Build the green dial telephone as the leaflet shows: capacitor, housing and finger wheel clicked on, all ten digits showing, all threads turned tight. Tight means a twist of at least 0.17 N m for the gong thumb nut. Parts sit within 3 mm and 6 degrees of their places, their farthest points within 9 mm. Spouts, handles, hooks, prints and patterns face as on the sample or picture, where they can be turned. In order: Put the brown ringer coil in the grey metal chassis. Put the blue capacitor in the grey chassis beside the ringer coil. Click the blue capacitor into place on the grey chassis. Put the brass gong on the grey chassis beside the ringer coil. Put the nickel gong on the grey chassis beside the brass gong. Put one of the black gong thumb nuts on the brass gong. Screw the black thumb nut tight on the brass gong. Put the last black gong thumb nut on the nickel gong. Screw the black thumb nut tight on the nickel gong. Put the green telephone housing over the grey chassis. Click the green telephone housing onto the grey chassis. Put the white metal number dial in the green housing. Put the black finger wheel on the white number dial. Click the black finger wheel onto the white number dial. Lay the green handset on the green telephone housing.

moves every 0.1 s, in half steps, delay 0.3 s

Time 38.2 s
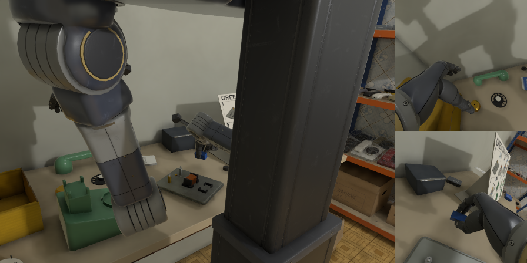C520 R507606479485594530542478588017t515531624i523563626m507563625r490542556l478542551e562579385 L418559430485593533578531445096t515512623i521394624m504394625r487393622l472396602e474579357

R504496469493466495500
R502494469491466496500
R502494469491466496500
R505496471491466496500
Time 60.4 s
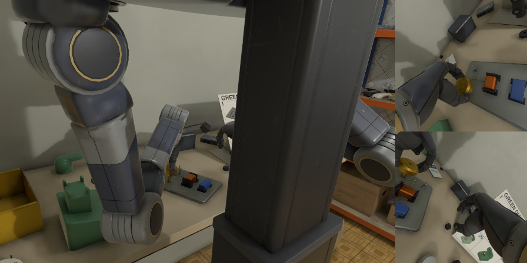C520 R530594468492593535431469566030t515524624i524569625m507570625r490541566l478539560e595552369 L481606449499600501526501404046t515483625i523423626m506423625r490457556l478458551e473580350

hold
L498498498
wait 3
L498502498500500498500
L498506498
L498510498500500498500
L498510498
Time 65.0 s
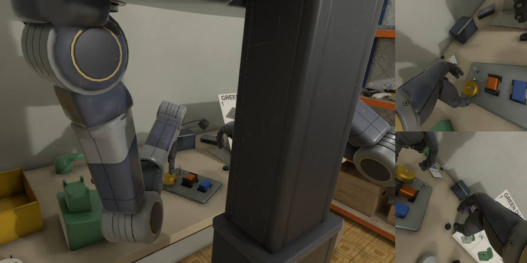C520 R530594468492593535431469566030t515524624i524569625m507570625r490541566l478539560e595552369 L480603449501600501526501404063t515492625i524414626m506415626r490460566l479461560e473580351

R488482490487498496500t500481500i500519500m500519500 L466448492516496499500
R479506484479496494500 L441456487526492499500
R474522480474496493500 L424460484533490500500
R474534478472496493500 L416462483533488500500
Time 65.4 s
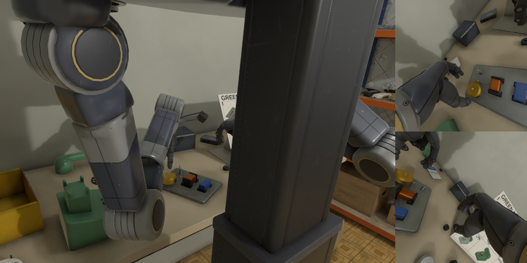C520 R529591467493595531430473566052t515514624i524581625m507581625r490541566l478539560e594554370 L477595449501600506528506404063t515492625i524414626m506415626r490460566l479461560e472580351

R476538480472496493500 L409462482527488501500
R478536482475496495500 L408460484521488502500
R483528487481496495500e490520534 L406460487513486504500
R488518492487498496500e494512523 L410462488507486503500
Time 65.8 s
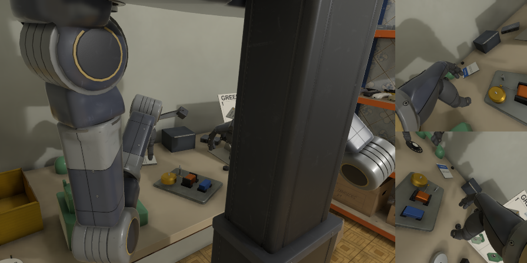C520 R524597462497599513427489568069t515505624i524589625m507589625r490541566l478539560e591560377 L461587446500596527535525410063t515492625i524414626m506415626r490460566l479461560e464582342

R493508495e496506511 L431468490503488504500
L453478490501492504500
L476488492
L493496497
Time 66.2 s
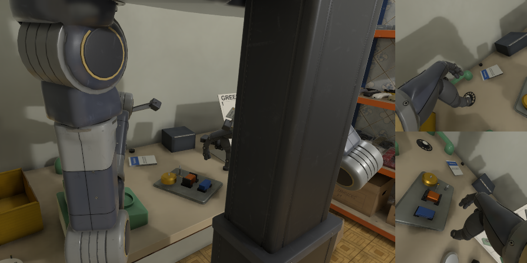C520 R520602460500600500426500567069t515504624i524589625m507589625r490541566l478539560e589565385 L439578444494593535543534417063t515492625i524414626m506415626r490460566l479461560e462582339

hold
hold
hold
hold
hold
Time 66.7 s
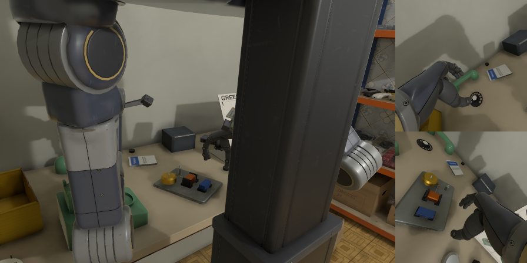C520 R520602460500600500426500567069t515504624i524589625m507589625r490541566l478539560e589565384 L436577444492593535544534417063t515492625i524414626m506415626r490460566l479461560e463582341

L502500498
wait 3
B497497500
B488489500
B476479501
B466471502
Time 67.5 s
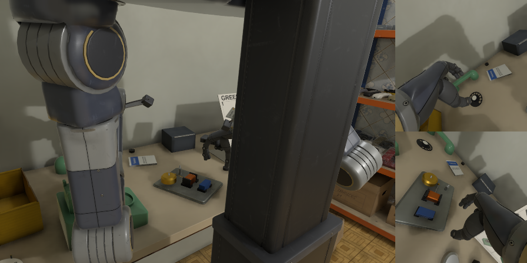C520 R521602460500600500426500567069t515504624i524589625m507589625r490541566l478539560e589565384 L436577444493593535544534417063t515492625i524414626m506415626r490460566l479461560e463582340

B462468502
R508500497 B465470501
B473477500
B484487500
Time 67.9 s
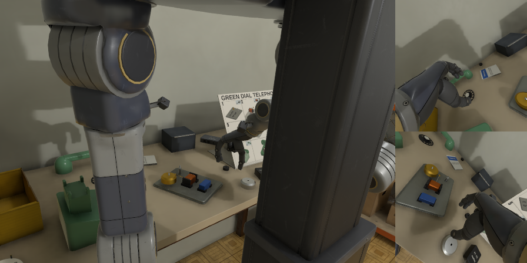C520 R535602456500600500426500567069t515504624i524589625m507589625r490541566l478539560e601565381 L450577440493593535545534417063t515492625i524414626m506415626r490460566l479461560e475582337

hold
hold
hold
hold
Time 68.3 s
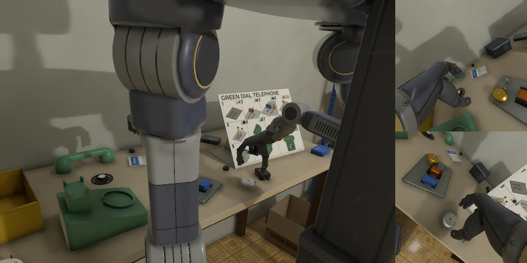C520 R549602452499600500426500567069t515504624i524589625m507589625r490541566l478539560e617565378 L465576436492593535544535417063t515492625i524414626m506415626r490460566l479461560e491582333

hold
hold
L502498498
hold
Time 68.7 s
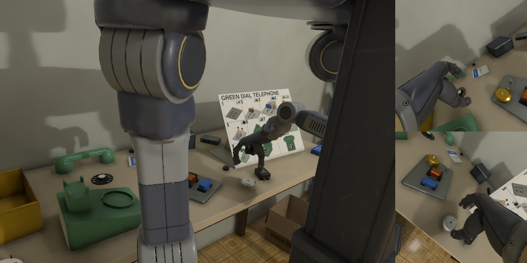C520 R547602453500600500426500567069t515504624i524589625m507589625r490541566l478539560e616565378 L463577437492593535545534417063t515492625i524414626m506415626r490460566l479461560e490582334

hold
hold
R504516497
R506532497
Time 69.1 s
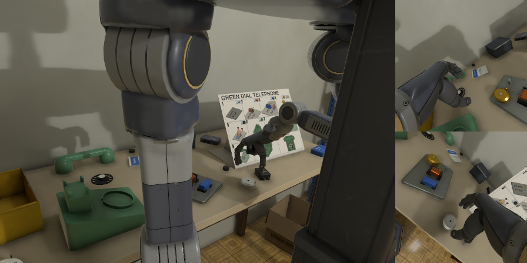C520 R548602453500600500426500567069t515504624i524589625m507589625r490541566l478539560e616565378 L463577437492593535545534417063t515492625i524414626m506415626r490460566l479461560e491582334

R506538497
R502536498
R500520498
R500504498
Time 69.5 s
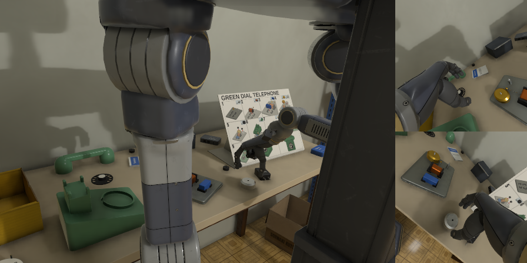C520 R548608453500600500426500567069t515504624i524589625m507589625r490541566l478539560e617564377 L463577437492593535545534417063t515492625i524414626m506415626r490460566l479461560e491582334

hold
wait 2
R502510498t500504500i500498500m499499500
R502520498t501509500i499496500m499496500r500500499l501500499
R502524498t500504500i500498500m500499500r500499500l501500500
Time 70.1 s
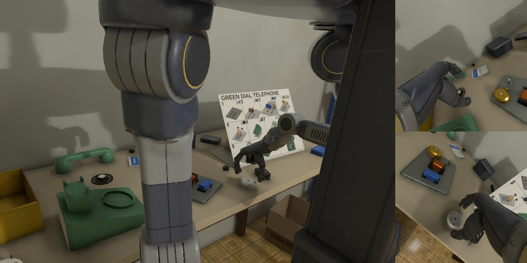C520 R548611453500600500426500567069t515504624i524589625m507589625r490541566l478539560e617564377 L463577437492593535545534417063t515492625i524414626m506415626r490460566l479461560e491582334

R500522498t500499500i500499500m500498500
R500518498t500497500r500500501
R500514500t500498500
R500508498
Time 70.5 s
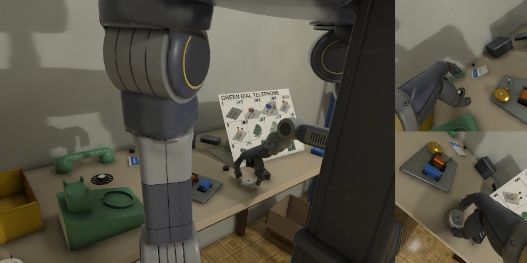C520 R549616453500600500426500567061t515510624i524586625m506587625r490540565l479539559e617564376 L463577437492593535545534417063t515492625i524414626m506415626r490460566l479461560e491582334

hold
hold
Rt500505500i500496500m500496500
Rt500513500i500488500m500488500
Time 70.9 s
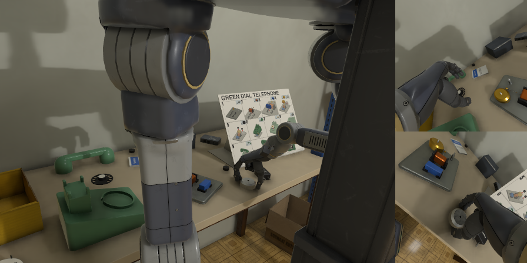C520 R548618453500600500426500567063t515508624i524586625m506586625r490540566l479539560e617564376 L463577437492593535545534417063t515492625i524414626m506415626r490460566l479461560e491582334

Ri500488500m500488500
Rt500502500i500499500m500499500
Rt500506499i499499499m500500499r500500499l500500499
Rt501513498i499496499m500497498r500500497l500500497
Rt501516497i499492499m500493498
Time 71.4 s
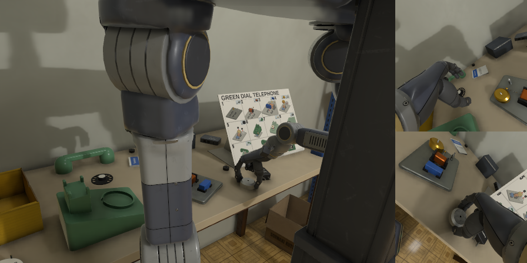C520 R548618453500600500426500567047t515515625i524578626m506577626r490540566l479539560e617564376 L463577437492593535545534417063t515492625i524414626m506415626r490460566l479461560e491582334

Rt501514498r500500497
Rt501516497i499489499m500491498r500500497l501500498
Rt501516498l501501498
Rr500500497l501501498
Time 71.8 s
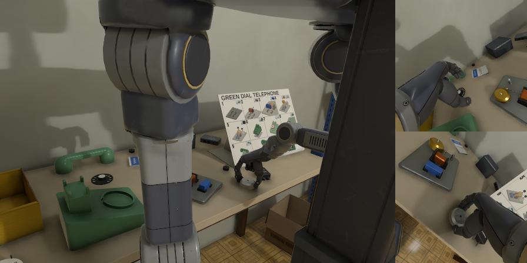C520 R549618453500600500426500567046t515518624i523579625m506578625r490540563l479539557e617564376 L463577437492593535545534417063t515492625i524414626m506415626r490460566l479461560e491582334

R500496498r500500497l500500498
R498476498
R490456500504498501500m500492499r499501497l500500498
R464454503512492508500
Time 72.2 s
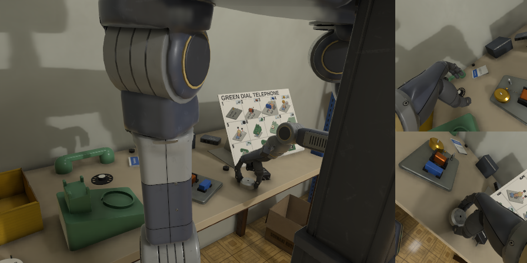C520 R548618453500600500426500567046t515517624i523578625m506577625r491540560l479540554e617564376 L463577437492593535545534417063t515492625i524414626m506415626r490460566l479461560e491582334

R438464505519486513500
R422474508523482514500t502518497r500501499l500501499
R417478511525480514500
R411480514521478512500
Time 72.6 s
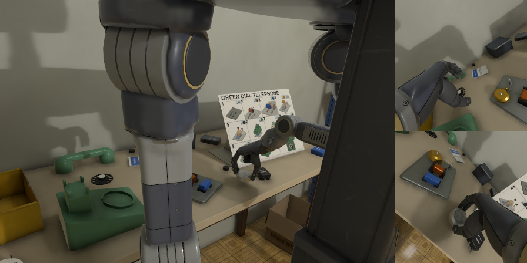C520 R541609454495600508422491562046t515517624i523578625m506577625r490541557l479540552e616565377 L463577437492593535545535417063t515492625i524414626m506415626r490460566l479461560e491582334

R405478515512478508500r500501499l500501499
R404476518502478500500
R406478519497478492500
R415480516492482489500
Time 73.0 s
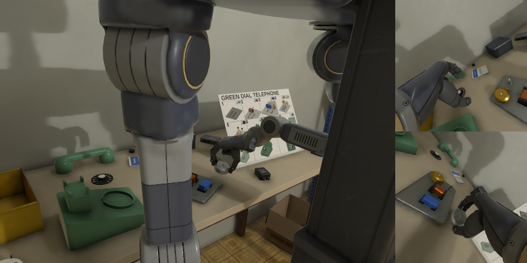C520 R520605458484597520415476546046t515517624i523578625m506577625r490542557l478541552e607573385 L463577437492593535545535417063t515492625i524414626m506415626r490460566l479461560e491582334

R431484511485486486500
R436488508483486485500
R431492511483486485500e340482525
R433500514485486484500e374472535
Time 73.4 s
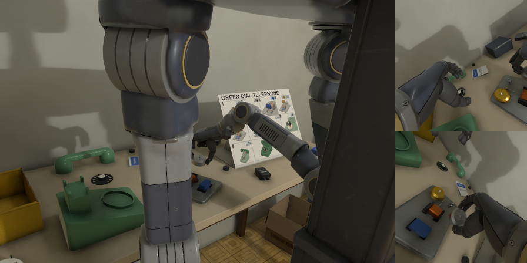C520 R502601462489599511407486535045t515517624i523578625m506577625r490542556l478542551e572582391 L463577437492593535545534417063t515492625i524414626m506415626r490460566l479461560e491582334

R459518512492490489500
R486530503
R502520498
R504506497
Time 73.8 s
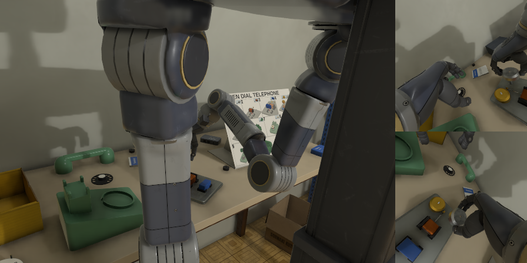C520 R489601464499600500403499526045t515517624i523578625m506577625r490542556l478542551e548579395 L463577437492593535545535417063t515492625i524414626m506415626r490460566l479461560e491582333

hold
hold
hold
hold
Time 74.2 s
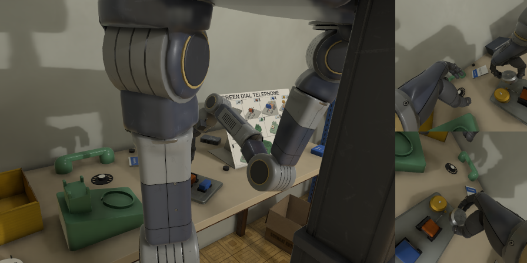C520 R489606464500600500403500526045t515517624i523578625m506577625r490542556l478542551e548578396 L463577436492593535545535417063t515492625i524414626m506415626r490460566l479461560e490582333

hold
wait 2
R500500498
R500504498
R500508498
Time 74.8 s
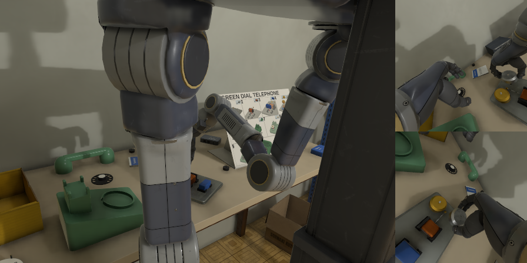C520 R489606464500600500403500526045t515517624i523578625m506577625r490542556l478542551e548578396 L463577437492593535545535417063t515492625i524414626m506415626r490460566l479461560e490582333

R500508498
R500508498502500498500
R500508498
R502510498500500500500
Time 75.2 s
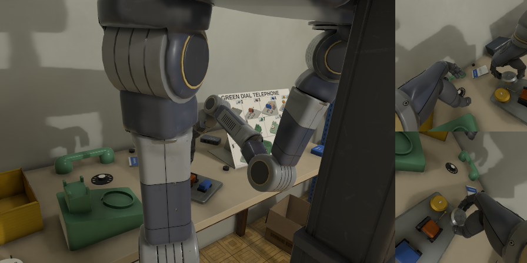C520 R489607464500600500403500526045t515517624i523578625m506577625r490542556l478542551e548579395 L463577437492593535545534417063t515492625i524414626m506415626r490460566l479461560e490582333

R502510498
R502508498
R502508498
R502508498
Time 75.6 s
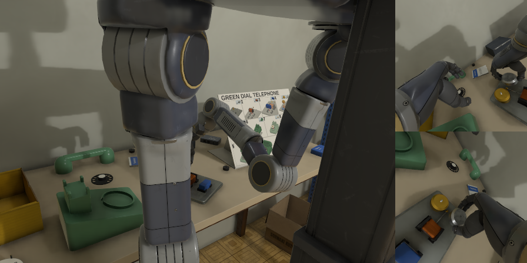C520 R489610464501600500403500526045t515517624i523578625m506577625r490542556l478542551e549579395 L463577437492593535545534417063t515492625i524414626m506415626r490460566l479461560e490582333

R500508500
R500508500
R502510498
R502508498
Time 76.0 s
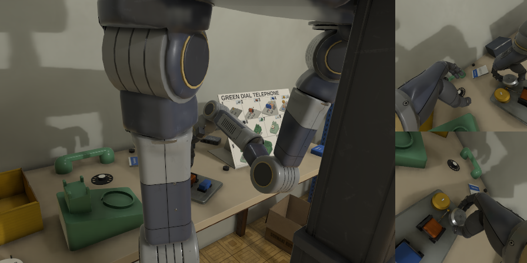C520 R489612464500600500403500526045t515517624i523578625m506577625r490542556l478542551e550579395 L463577437492593535545534417063t515492625i524414626m506415626r490460566l479461560e490582333

R502506498
R502504498
hold
hold
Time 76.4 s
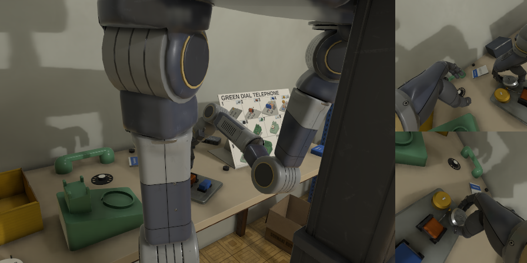C520 R489614464500600500403500526045t515517624i523578625m506577625r490542556l478542551e551579395 L463577437492593535545534417063t515492625i524414626m506415626r490460566l479461560e490582333

Rt501513498i500494499m500495499r500501500
Rt500504500i500498500m500498500r500501500
Rt500499500i500501500m500501500r500499500
Rt500498500i500502500m500502500r500499500
Rt500497500i500503500m500503500
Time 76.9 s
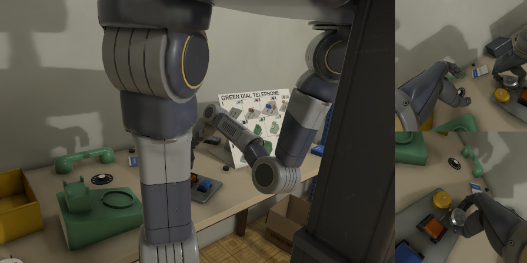C520 R489614464500600500403500526046t515517624i524578625m506578626r490543556l478542551e551579395 L463577437492593535545534417063t515492625i524414626m506415626r490460566l479461560e490582333

Rt500495500i500504500m500504500
R500500500t500493500i500506500m500507500r500498503l500499501
Ri500504500m500505500r500499506l501498505
Rr500499505l500498504
Rl501498506
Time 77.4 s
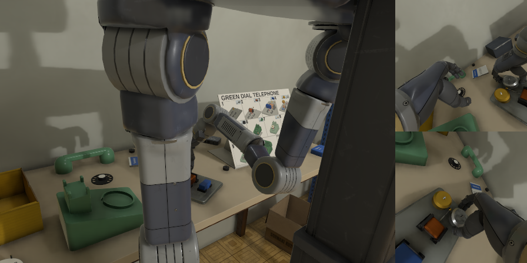C520 R489614464501600500403500526057t514511625i524583625m506583626r490541556l478542551e551579395 L463577437492593535545534417063t515492625i524414626m506415626r490460566l479461560e490582333

R502496498r500500502
R502486498r500500502l501500504
R502474498l500500502
R502464498r500500502
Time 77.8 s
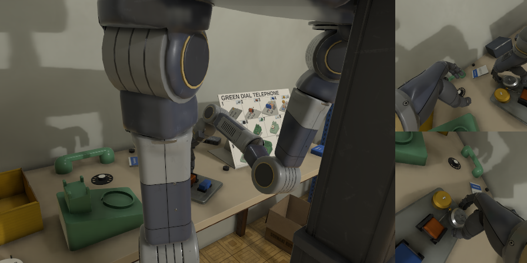C520 R489614464500600500403500526063t514508625i524585625m506586626r490540562l479539557e551579395 L463577437492593535545534417063t515492625i524414626m506415626r490460566l479461560e490582333

R500458498r500500502
R500462500
R502470500r500500502
hold
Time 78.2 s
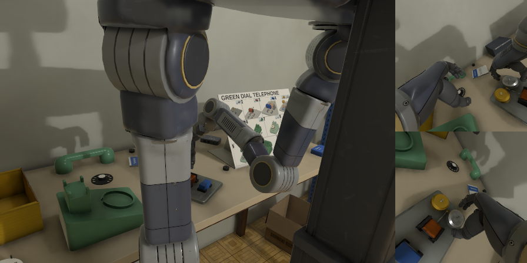C520 R489607464500600500403500526063t514508625i524585625m506586626r490540564l479539559e549579395 L463577437492593535545535417063t515492625i524414626m506415626r490460566l479461560e490582333

hold
R502498498
hold
R502494498 L502496498t500496500i500504500m500505500
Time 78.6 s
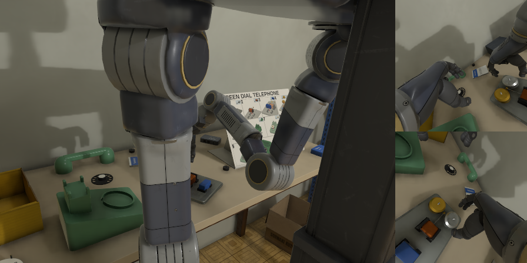C520 R489603464500600500403500526063t514508625i524585625m506586626r491540566l479539559e547578396 L463577437492593535545534417063t515492625i524414626m506415626r490460566l479461560e490582333

R502478498 L502482498t500489500i500511500m500511500
R508464499503500504500e487496498 L502468498m500507500
R530466497510500508500 L504466497t500496500i500505500m500506500
R552476493517500515500 L504470497t500497500i500503500
R565486490520502519500 L504482497t500499499i500503499m500503499
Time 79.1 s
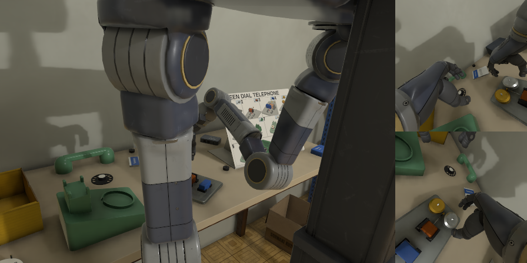C520 R489599464499600501403499526063t514508625i524585625m506586626r491540566l479539559e546578396 L463573437492593535545535417046t515484625i524423626m506423626r490460566l479461560e492582336

R573494489522502520500 Lt501492499i499506499m500505499r500499498l500500498
R581498489522502518500 Lt500497499i500502499m500502499r500499500l500501500
R588496490519502513500 Lt500500501i500498500m500499500
R588496490514502508500 L500500500t500503500r500500501l500500501
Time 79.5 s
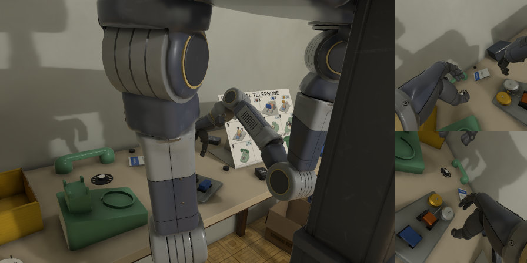C520 R500595463488598514404485526063t514508625i524585625m506586626r491540566l479539559e560581392 L464569436492593535545535417041t515482624i524426625m506426625r490460566l479461560e494582340

R581498489511502504500
R562498493507502503500
R540500495
R518500497502500500500
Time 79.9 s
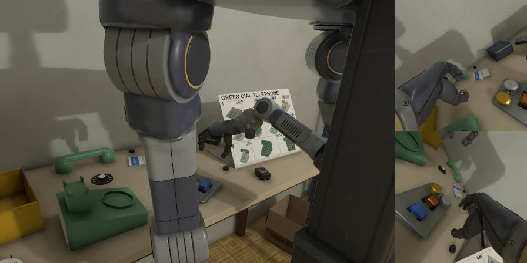C520 R521594461480594528407473524063t514507625i524585625m506586626r491540566l479539559e601576385 L464569437492593535545534417040t515481624i524426625m506426625r490459566l479461560e494582340

hold
hold
hold
B500499500
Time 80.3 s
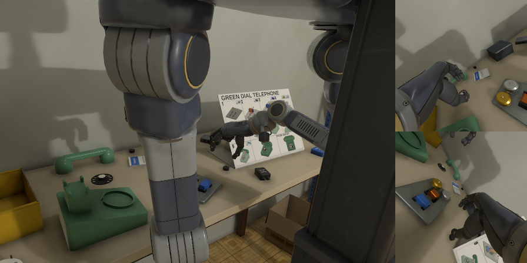C520 R526594461479593529407472524063t514507625i524585625m506586626r491540566l479539559e606573383 L464569437492593535545534417041t515481624i524425625m506426625r490459566l479461560e494582340

B498494500
B495484500
B492473500
B489463500
B486455500
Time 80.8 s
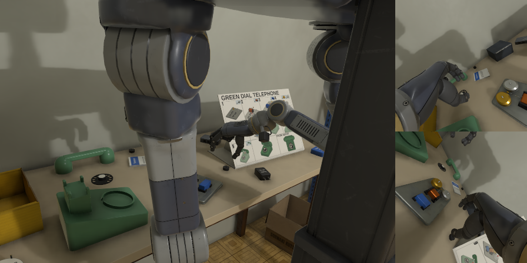C520 R527594461480593529407472524063t514507625i524585625m506586626r491540566l479539559e609573384 L465570437493593535545534417041t515481624i524425625m506426625r490459566l479461560e497582341

B484449500
B482444500
B481441500
B481440501
